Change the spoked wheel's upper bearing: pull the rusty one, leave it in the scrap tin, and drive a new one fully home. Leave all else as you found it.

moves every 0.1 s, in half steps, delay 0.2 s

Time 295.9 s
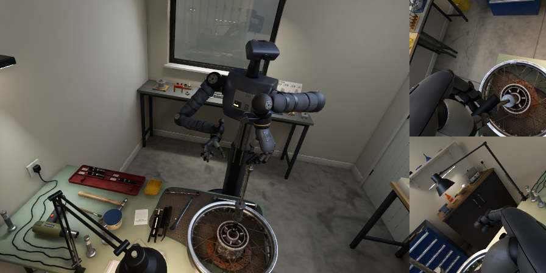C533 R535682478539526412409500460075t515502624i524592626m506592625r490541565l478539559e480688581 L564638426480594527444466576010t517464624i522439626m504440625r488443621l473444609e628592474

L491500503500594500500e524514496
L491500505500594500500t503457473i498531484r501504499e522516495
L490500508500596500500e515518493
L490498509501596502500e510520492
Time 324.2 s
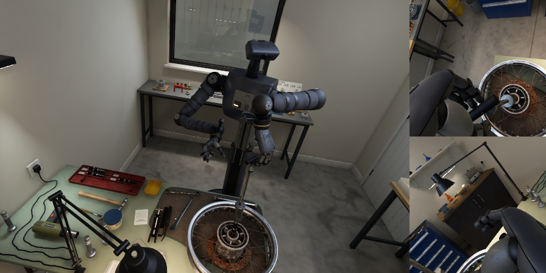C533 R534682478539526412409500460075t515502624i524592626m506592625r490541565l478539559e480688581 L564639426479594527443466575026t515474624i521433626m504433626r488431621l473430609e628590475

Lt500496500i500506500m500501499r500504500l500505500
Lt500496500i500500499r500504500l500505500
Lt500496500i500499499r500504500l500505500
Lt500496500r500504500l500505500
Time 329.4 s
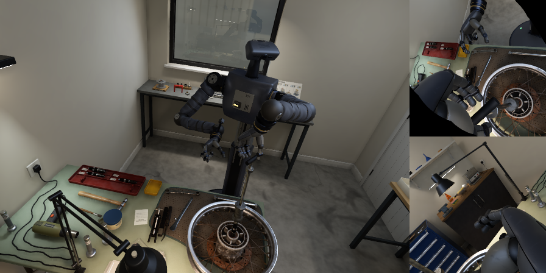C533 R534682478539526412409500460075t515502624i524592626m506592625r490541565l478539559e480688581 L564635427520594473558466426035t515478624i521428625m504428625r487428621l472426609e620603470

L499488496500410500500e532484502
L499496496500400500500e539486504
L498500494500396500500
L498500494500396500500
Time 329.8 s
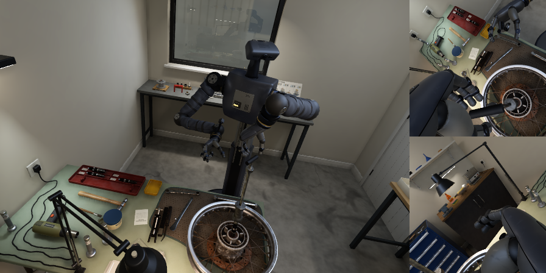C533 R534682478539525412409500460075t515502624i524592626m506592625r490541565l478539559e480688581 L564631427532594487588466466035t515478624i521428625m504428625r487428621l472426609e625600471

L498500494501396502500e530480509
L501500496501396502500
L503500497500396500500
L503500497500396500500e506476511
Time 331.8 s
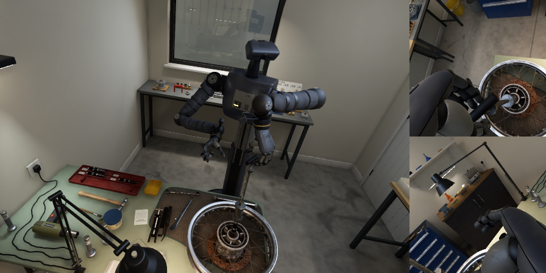C533 R534682478539526412409500460075t515502624i524592626m506592625r490541565l478539559e480688581 L564639426479594527443466575025t515473624i521432625m504434625r487432621l472431609e628589475

Lt500496500i501500500m500501500r500504500l500506500
Lt500496500i500499500m500499500r500504500l500506500
Lt500495500r500504500l500506500
Lt501489496i500509498m500506498r500504500l500501500
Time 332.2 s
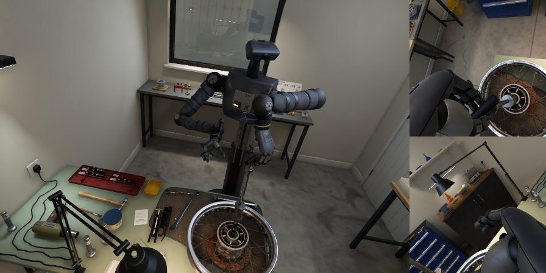C533 R535682478539526412409500460075t515502624i524592626m506592625r490541565l478539559e480688581 L564639425479594527443466575015t515468624i521436626m504439626r487438621l472439610e628589475

Lt503472487i499519493m500512495
Lt506458474i499528488m501517492r501506498
Lt506457473i499527488r501507497
L499498503500502500500i500527488m501516493
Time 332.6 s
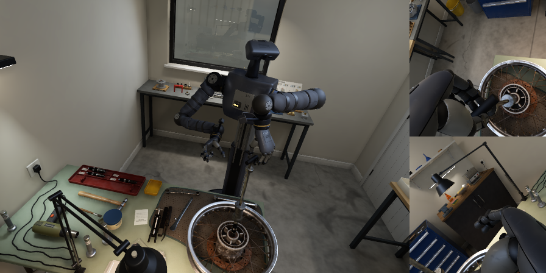C533 R534682478539526412409500460075t515502624i524592626m506592625r490541565l478539559e480688581 L564639426479594527443466575012t516464624i521437625m504439625r487441622l472443610e628589475

L498498501500508500500i500528488
L500500500500516500500i501529487
L500500500500528500500r501503499
L497500499500542500500
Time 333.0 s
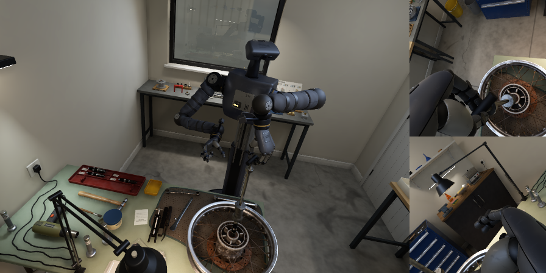C533 R534682478539526412409500460075t515502624i524592626m506592625r490541565l478539559e480688581 L564639426480594528445466576009t517462623i518436625m504439625r488445620l472442610e628589475

L496500499500552500500t502459474r500501500
L496500499500558500500e516506499
L494500502500560500500
L494500502500560500500
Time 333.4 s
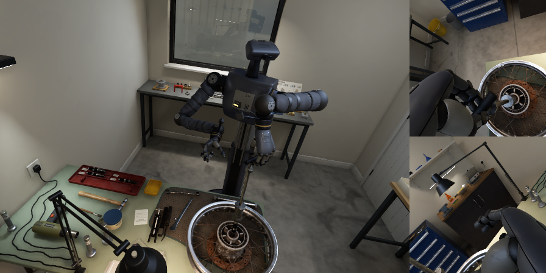C533 R535682478539526412409500460075t515502624i524592626m506592625r490541565l478539559e480688581 L564639426489594532470466589009t518462623i520436625m504440625r488446620l472442610e631591474

L494500502501560502500
L495500504501558502500e511510496
L495500504500552500500t501460475i500530486m501516492
L495500504500542500500
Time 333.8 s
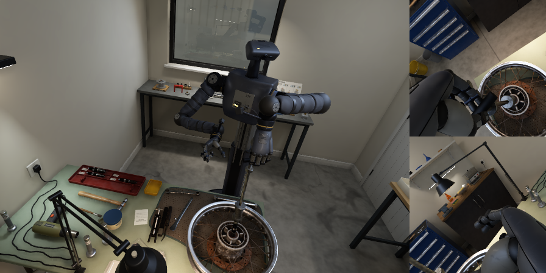C533 R535682478539526412409500460075t515502624i524592626m506592625r490541565l478539559e480688581 L564639426504594534513466593009t518462623i520436625m504440625r488446620l472442610e634593473

L495500504500530500500
L497500503500518500500
hold
hold
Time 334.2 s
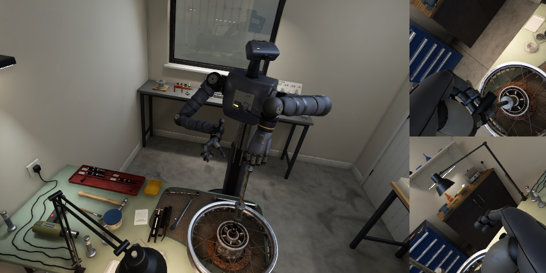C533 R535682478539526412409500460075t515502624i524592626m506592625r490541565l478539559e480688581 L564639426515594530542466584009t518462623i520436625m503440625r488446620l472442610e636595473

Lt500463479i500528488m502514493
Lt499482493i501513496m501506497
L497498503502502499500t500501500i499500500m499500500r500499500
Lt499501500i499498500m499498500r500498500l500498500
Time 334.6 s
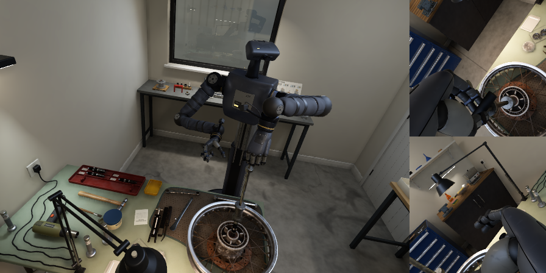C533 R535682478539526412409500460075t515502624i524592626m506592625r490541565l478539559e480688581 L564639426516594530545466583009t518463623i520436626m503440625r488446620l472442610e636595473

L495500504500500500500t500502500i499497500m499497500r500497500l500496500
Lt500503500i500497500m500496500r500496500l500495500
Lt499512500i500491500m500491500r500489501l501490500
Lt498516500i501485499m501488499r500482501l501488500
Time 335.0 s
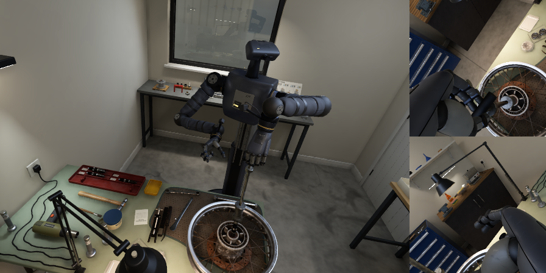C533 R534682478539526412409500460075t515502624i524592626m506592625r490541565l478539559e480688581 L564639426516594530545466582015t518465624i520433626m503438626r488445620l472440610e635596473

Li501490499r500484501l500489500
Lt498507501i501498500m501495500r500490501l500491500
Li501504500m501498500l500494500
L500494500t499508500i500497500m500492500r500491500l500489500
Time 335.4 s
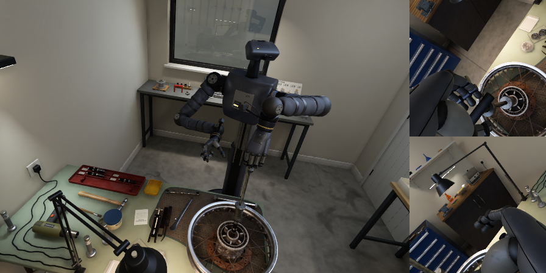C533 R534682478539526412409500460075t515502624i524592626m506592625r490541565l478539559e480688581 L563639426516594530545466583041t516479624i520420625m503426625r488428621l473428610e635596473

L501486502i500495500m500492500r500492500
L501476502l500494499
L501466502t500503500
L500462500
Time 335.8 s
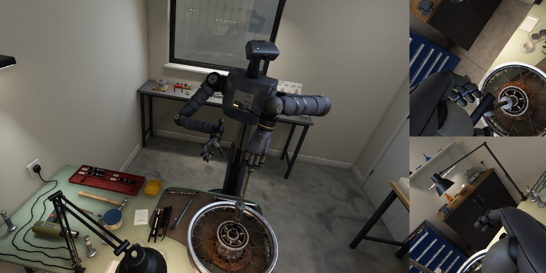C533 R534682478539526412409500460075t515502624i524592626m506592625r490541565l478539559e480688581 L563637426516594530545466583052t515486624i521419625m504419625r488419621l473416610e635595473

L500460500
L500466500e492482507
L500478500e494484506
L501488502
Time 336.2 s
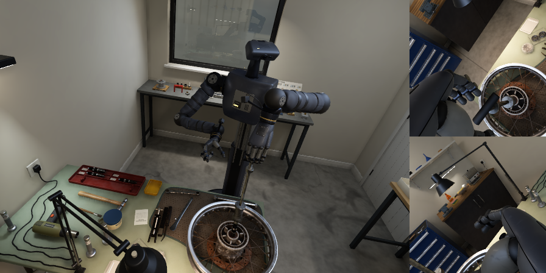C533 R534682478539526412409500460075t515502624i524592626m506592625r490541565l478539559e480688581 L564629426516594530545466583057t515489624i521417625m504417625r488417622l473415609e633593474

hold
hold
hold
B500500502
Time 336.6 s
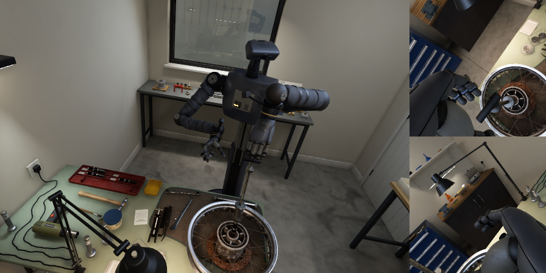C533 R534682478539526412409500460075t515502624i524592626m506592625r490541565l478539559e480688581 L564626426516594530545466583057t515489624i521417625m504417625r488417622l473414609e633590475

L500500500 B500500512
B500500528
R504500499 L506500498 B500500545
B500500557
R508498499 L510500499 B500500564
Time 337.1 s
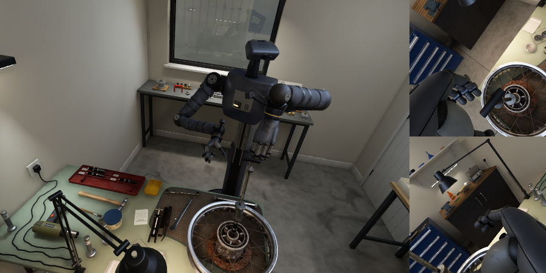C533 R537682477541525413410500457075t515502624i524592626m506592625r490541565l478539559e481688577 L567626426516594530543466584057t515489624i521417625m504417625r488417622l473414609e637590476

R506498500 B500500565
B500500561
B500500552
R494500502 B500500539
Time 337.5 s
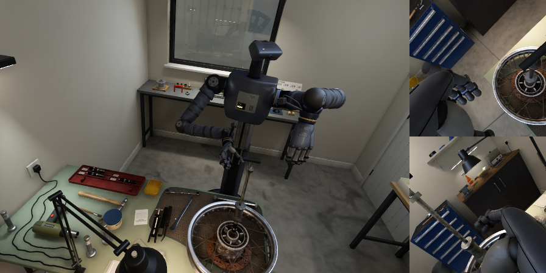C533 R562682469558526423420500440075t515502624i524592626m506592625r490541565l478539559e486688557 L603626425509594533525466591057t515489624i521417625m504417625r488417622l473414609e658590488

B500500523
L496500499
R494500500 L493500498
hold
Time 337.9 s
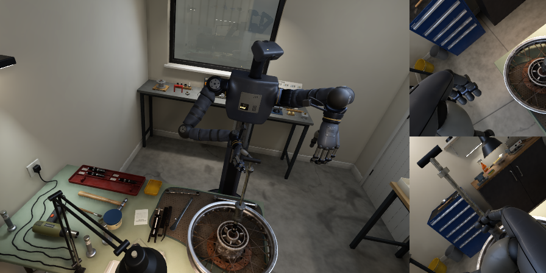C533 R578682467567526431428500430075t515502624i524592626m506592625r490541565l478539559e491688544 L623626428504594534514466593057t515489624i521417625m504417625r488417622l473414609e671590498

hold
hold
hold
hold
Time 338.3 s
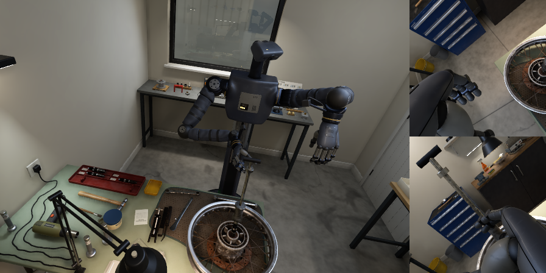C533 R577682467567525431428500430075t515502624i524592626m506592625r490541565l478539559e491688545 L622626428505594534514466593057t515489624i521417625m504417625r488417622l473414609e670590497

hold
hold
hold
R500504500 L500504500
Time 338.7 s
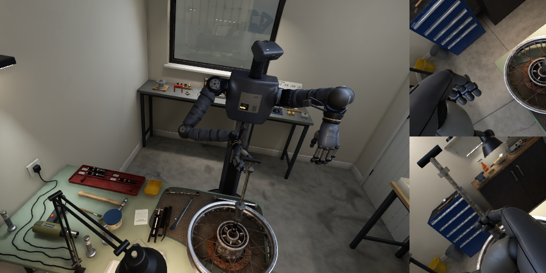C533 R577682467567526430428500430075t515502624i524592626m506592625r490541565l478539559e491688545 L623626428505594534514466593057t515489624i521417625m504417625r488417622l473414609e670590497

R500516500e500516500 L501516502e500516500
R501530502e500532500 L503530501e500532500
R500540500e500540500 L500540500e500540500
R499548498e501542504 L499548498e502544499
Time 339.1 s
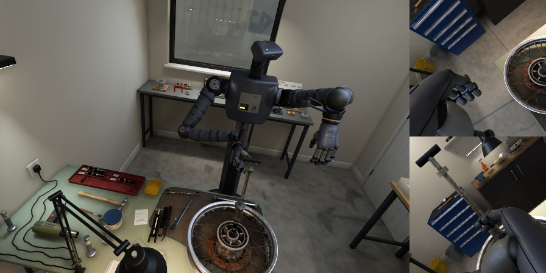C533 R577684467567525430428500430075t515502624i524592626m506592625r490541565l478539559e491690545 L622628428505594534514466593057t515489624i521417625m504417625r488417622l473414609e670592497

R500548500e501544504 L500548500e502544499
R501544502e501542502 L500544500e502542499
R501538502e500538500 L500538500e500538500
R500538500e500538500 L501538502e500538500
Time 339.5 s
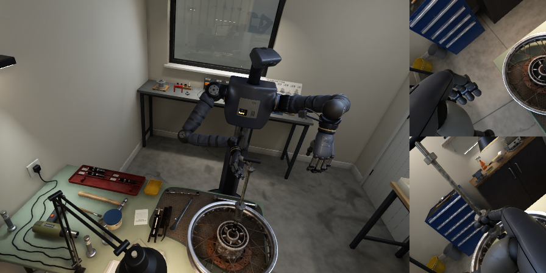C533 R577694467567526430428500431075t515502624i524592626m506592625r490541565l478539559e491699546 L622638428505594534514466593057t515489624i521417625m504417625r488417622l473414609e671601497

R500538500e500540500 L498538501e500540500
R500540500e500540500 L498540501e500540500
R500538500e500540500 L500538500e500538500
R500536500e499538498 L500536500e500538500
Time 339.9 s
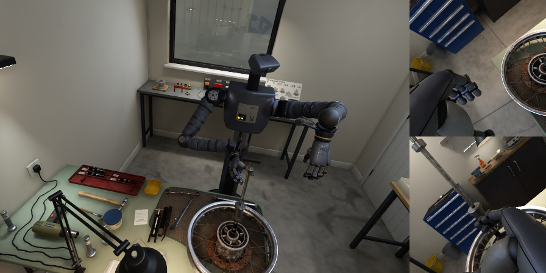C533 R577703467567526430428500430075t515502624i524592626m506592625r490541565l478539559e491708546 L622647428505594534514466593057t515489624i521417625m504417625r488417622l473414609e671610497

R501538502e499538498 L500536500e500538500
R501538502e500538500 L500538500e500538500
R500538500e500538500 L500538500e500538500
R500534500e499538498 L500536500e500538500
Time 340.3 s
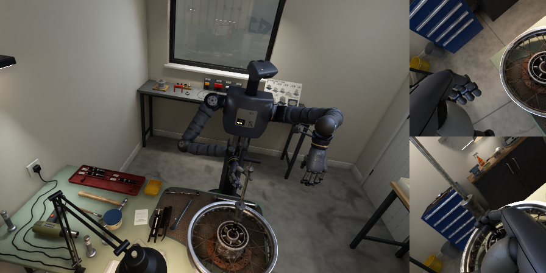C533 R577711467567525431428500430075t515502624i524592626m506592625r490541565l478539559e491716546 L622656428505594534514466593057t515489624i521417625m504417625r488417622l473414609e671619497

R500526500e500536494 L501528502e496534501
R500514500e500524494 L501514502e496522501
hold
L498498501
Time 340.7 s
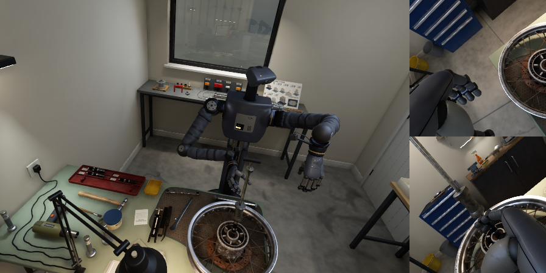C533 R577719467567526431428500430075t515502624i524592626m506592625r490541565l478539559e491725545 L622663428505594534514466593057t515489624i521417625m504417625r488417622l473414609e671627497

hold
hold
hold
hold
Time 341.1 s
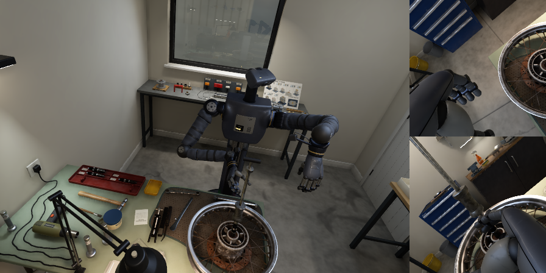C533 R577719467567525431428500430075t515502624i524592626m506592625r490541565l478539559e491726545 L622663428505594534514466593057t515489624i521417625m504417625r488417622l473414609e670628497

Rt500497500i499504500m500502500r500500504l501499501
Rt500492500i499509500m499507501r499501526l502497513
Rt500488499i498509499m498512500r496526551l499509538
Rt500489499i498509498m498512500r496552551l494540547
Rr498563529l491566529
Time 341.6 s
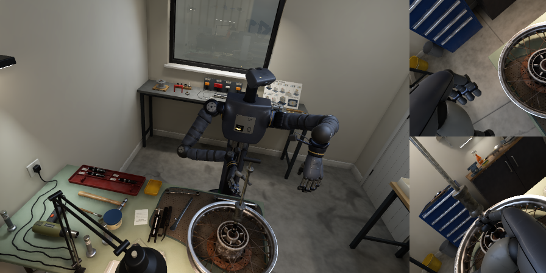C533 R577719467567526431428500430086t515497624i523599626m506596626r490539581l480536567e491726545 L622664428505594534514466593057t515489624i521417625m504417625r488417622l473414609e670628497

Rr501538507l492554507
Rr501518498l499525496
Ri500501500r500508499l501509495
hold
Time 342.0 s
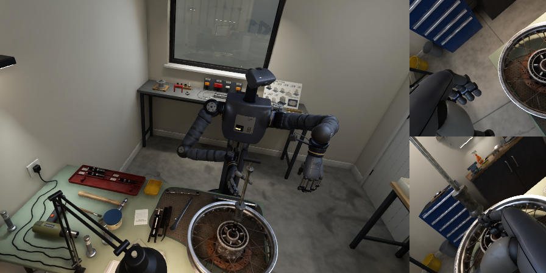C533 R577719467567526431428500430096t515488623i521605624m504606625r487599623l471595607e491726545 L622664428505594534514466593057t515489624i521417625m504417625r488417622l473414609e670628497

hold
hold
hold
Rl500499501
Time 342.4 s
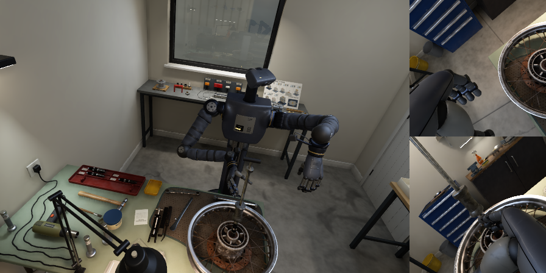C533 R577719467567526431428500430096t515488623i521606624m504606625r487607622l472604602e491726545 L622664428505594534514466593057t515489624i521417625m504417625r488417622l473414609e670628497

hold
Rl500501500
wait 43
L499514504500506500500
L498534507498512501500
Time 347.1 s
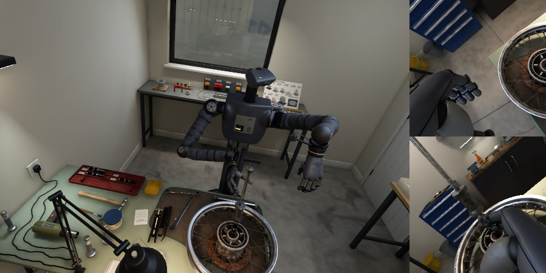C533 R577720467567526431428500430096t515488623i521606624m504606625r487607622l472604603e491726545 L622664428505594534514466593057t515489624i521417625m504417625r488417622l473414609e670628497

R500500500 L496560512497522503500
R499500498t500509502i500492502m500496500r500496500l500497502 L493584517495532504500
R493498492499502498500i500486502m500488500r500488500l500490505 L492608521495540504500e546548504
R484494482497504497500t500508501i500487501 L489622525494546506500e544552505
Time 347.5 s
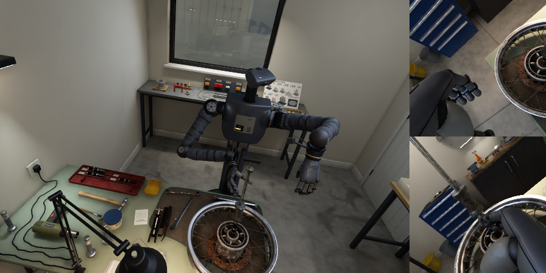C533 R577719467567525431428500430096t515488623i521606624m504606625r487607622l472604603e491726545 L622671429507595532523467592057t515489624i521417625m504417625r488417622l473414609e674632497

R470490466494506496500t500505500i500497500m500495500r500491500l500496502e498508513 L490628527494548506500e539560504
R458488449491508492500i500499500m500496500l500498501e501514521 L490628527494548506500e532564502
R447484435488510489500t500504500i500499500e508518523 L490628527494548506500e525564500
R440482427488512489500t500504501i500499500m500499500e523528526 L490628527494548506500e519564500
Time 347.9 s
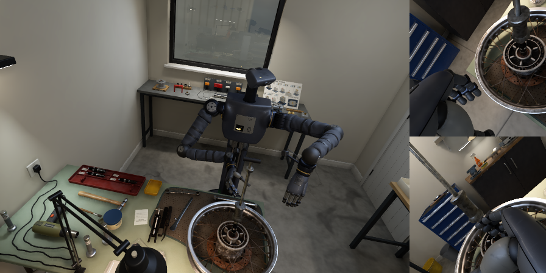C533 R573718462566523428426500432081t515498625i521592626m504595625r487595622l472595607e490726546 L620697434513596524554473580057t515489624i521417625m504417625r488417622l473414609e684644498

R446484427488512489500t500518501i500492500m500496500e538532519 L490626527493546504500e510564499
R458486430491510490500t500504500i500500499m500499500e546526506 L492622526493544504500e506562498
R479492435493508492500t500514500i500494501m500495500e552518491 L494614521496538506500e499556496
R501496439494506496500t500491499i500504500m500501500 L496602514497528503500
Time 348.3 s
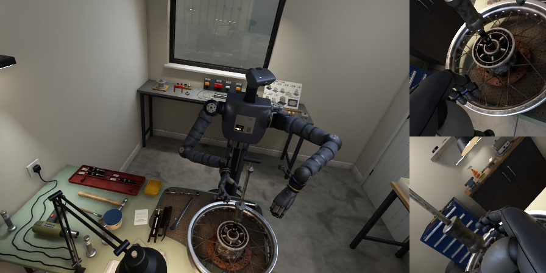C533 R561714447561511422421500438073t515504625i521591626m504593625r487593622l472594608e495731550 L618726440517598513580479556057t515489624i521417625m504417625r488417622l473414609e688658498

R519498443t500492499 L497588509496516501500
R531500448 L499576504498508501500
R536502450i500501499 L501568502
R537502452 L500564500
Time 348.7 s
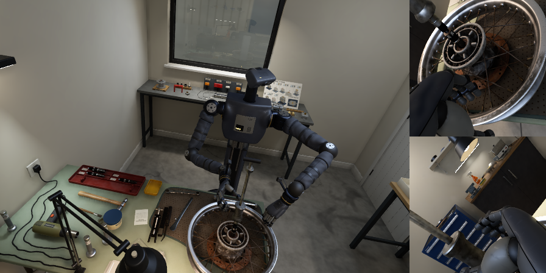C533 R559713434558506419419501441066t515509625i521589626m504590626r487593622l472594608e505733545 L617747443517598507591482538057t515489624i521417625m504417625r488417622l473414609e686669497

R532502458e539486464 L500556500e485524494
R528502463e530486469 L498546501e488518496
R519500475e522488478 L498532501e493516498
R510500486t500504500i500495500m500496500r500497500l500496501e515494487 L501522502t500495500i500504500m500504500r500504500l500505500e496512499
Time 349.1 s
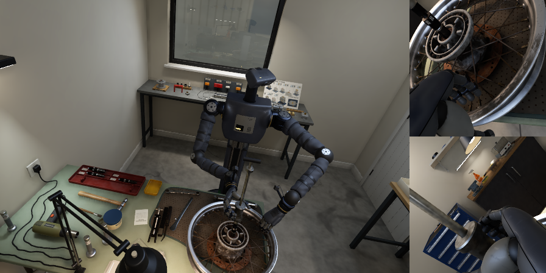C533 R568714422558505419419501442075t515502624i521591625m504592625r487593622l472594608e514731537 L617763443517598507591482536057t515489624i521417625m504417625r488417622l473414609e683677495

R504500494t500505500i500494500m500495500r500496500e507498496 Lt500487500i500512500m500511501r500512500l500513500e498504501
Rt500505500i500494500m500495500l500496501e501498497 L503508501500500500500m500511501r500512500l500513500
Rt500505500i500494500m500495500r500496500l500493501 Lt500489500i500513500m500511501r500512500l500512500
Rt500505500i500494500m500495500r500496500l500493501 Lt500490500i500513500m500511500r500512500l500512500
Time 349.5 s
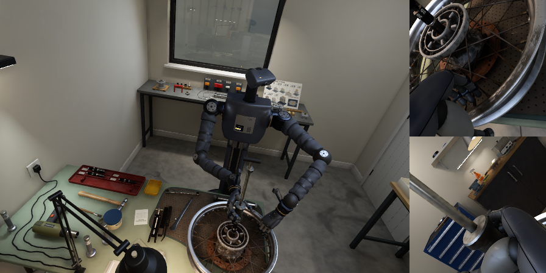C533 R571714418558505419419501442071t515503624i521589625m504590625r487591622l472591608e518729534 L616768443516599506591483537052t515487624i521419626m504421624r488419622l473417609e682679495

Ri500495500m500495500r500496500 Lt500491500i500500499m500498500r500511500l500505500
Rt500504500i500495500m500495500r500496500l500496500 Lt500496500i500503499m500501499r500501499l500505500
Rt500504500i500495500m500495500r500495500l500496500 Lt500498499i500505498m500501499r500504499
Rt500504500i500495500m500495500r500495500 Lt500497498i500507499m500504499
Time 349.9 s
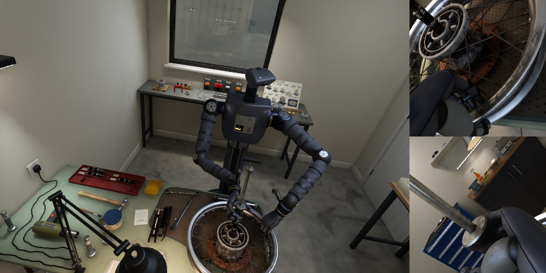C533 R570714418558506419419501442057t515510624i521581625m504583626r487586622l472583610e518729534 L616768443516599506592483536024t515472624i521433626m504433626r487433623l472435609e682679495

Rt500504500i500495500m500495500r500495500l500496500 Li500508499m500505500r500503499l500502500
Rt500504500i500495500m500495500r500495500 Lr500504499l500502500
Rt500504500i500496500m500495500r500495500l500496500 Lt500497499
Rt500504500i500496500m500495500r500494500l500496500 Lt501495499r500502499
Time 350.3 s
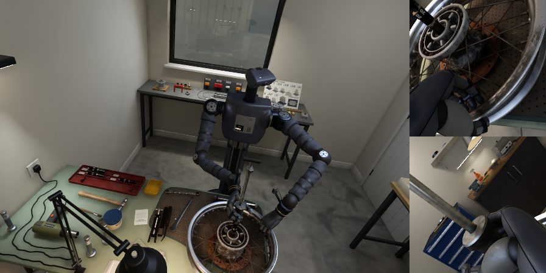C533 R570714418558506419419501442046t515514624i521575625m504577626r487580622l472579610e518729534 L616768443516599506592483536021t515470623i521434625m504433625r487433623l472437609e682679495

Rt500504500i500496500m500495500r500494500l500496500 Lt501494499i500507499m500503499r500503499
Rt500504500i500496500m500495500r500494499l500502500 Lt501493498i500508498
R503500501499500498500t500504500i500496500m500494500r500494500 Lt500492498m500504498
Rt500505500i500496500m500494500r500494500 Lt500491497i499509497
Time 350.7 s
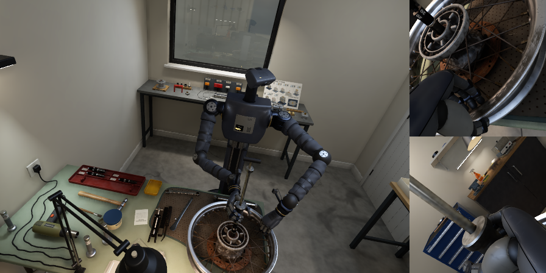C533 R570714418558506419419501442036t515519624i521569625m504571626r487573622l472575609e518729534 L616768443515599506592484536021t516470623i521434626m504434626r487433622l472439609e682679495

Rt500505500i500496500m500494500r500495500 Lt500490497m500505498r501503499
Rt500505500i500496500m500494500r500494500 Li499510497
Rt500505500i500496500m500494500r500494500l500501500 Lt501489497i500511497m500506498
Rt500505500i500496500m500494500r500495500
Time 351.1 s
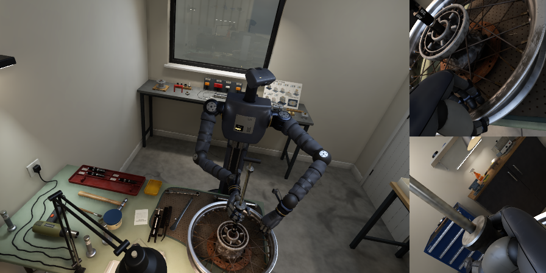C533 R570714418558505419419501442025t515524624i521565625m504564626r487566622l472578609e518729534 L616768443515599505592484536019t516469623i521434625m504434625r487433622l472439609e682680495

Rt500505500i500495500m500494500r500494500 Lt501487496i500512497
Rt500504500i500495500m500494500r500494500l500501500
Rt500505500i501500500m500494500r500494500 Lt501485495i499513496m500507497
Rt500505500i500501500r500494500
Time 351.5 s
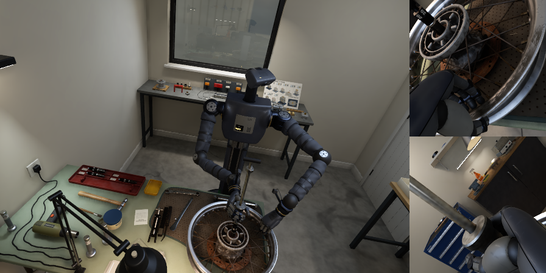C533 R570714418558505419419501442013t515530624i521560625m504556626r487560622l472579609e518729534 L616768443515599505592484536019t516468623i521435625m504434625r488433622l472439609e682680495

R503498501t500505500r500495500l500501500 Lt501483494i499514495m500508497
Rt500505500r500499500
Rt500501499i500499499m500499499r500498499 Lt501482494i499515495r500504499
Rt502519493i500490497m500494497r501495498 Lt502481493m501509497
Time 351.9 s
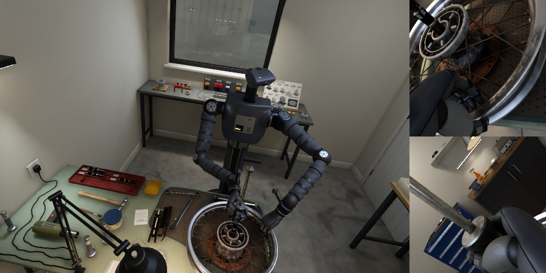C533 R570714418558505419419501442005t515536625i521560626m504550626r487553623l472580610e518729534 L616768443515599505592484536018t516468623i521435625m504434625r488433622l472439609e682680495

Rt504535481i499480492m501490494r501493497l500499500 Lt502480493i500516495
Rt507543471i499476488m501487492r502492496l500498500 Lt502479493m501510497
Rt506538475r502492496 Lt502478492i500517495
Rt505535478i499480490m500491495l500498500
Rt505533479i500479490m500493496r501494497l500498500 Lt502476491i499519494m500511496r500505499
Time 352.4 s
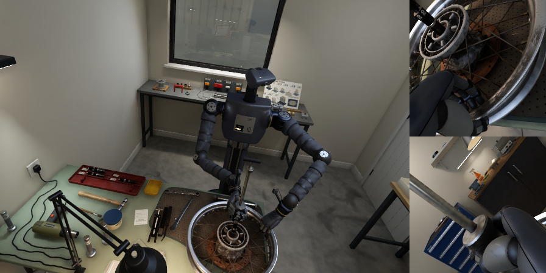C533 R571714417558505419419501442000t517545621i521554623m505545623r487551621l472579609e518729534 L616768443514599505592485536018t516468623i521435625m504434625r488433622l472439609e682680495

Rr500495498
Rt505534478r500496498l500498500 Lt502474490i499520493
Lt502473488m500512495
R499482503 Li498521492
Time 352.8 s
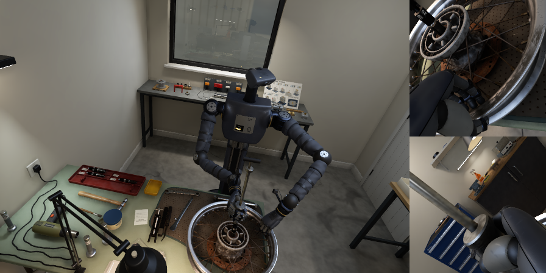C533 R571714417558505419419501442000t516545621i520554623m505544622r488550620l472578609e518729534 L616768443514599505592485536018t516467623i522435626m505434625r488433622l472439609e682680496

R497396503e483470468 Lt502472488r500506498
R494290502e476430428 Lt503471487i498522492m500513495
R493204504500500500500t506535476i500480490r500497499l500497500e486380393
R494214508e501362394 Lt503469486i500523491
